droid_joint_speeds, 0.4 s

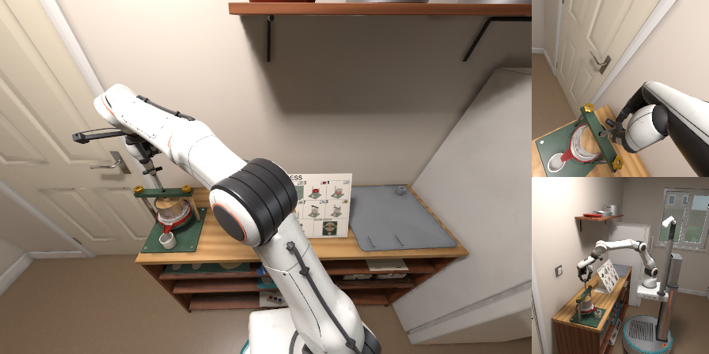R joints -46 29 61 -32 66 6, 598 524 353, -1 -1 -100, 90 45 -1, 6, tips 22 47 176, 22 85 177, 9 64 89, -14 61 79, -31 59 72. Torso joints 519. Base. Camera 26 152 774, 75 -7 -65, -9 -100 0

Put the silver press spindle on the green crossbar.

[-0.02, 0.02, 0.01, -0.01, -0.04, 0.04, 1.00, 0.000, 0.000, 0.000, 0.000, 0.000, 0.000, 0.000, 0.000, 0.000, 0.000, 0.000, 0.000, 0.000, 0.000, 0.000, 0.000, 0.000, 0.000, 0.000]
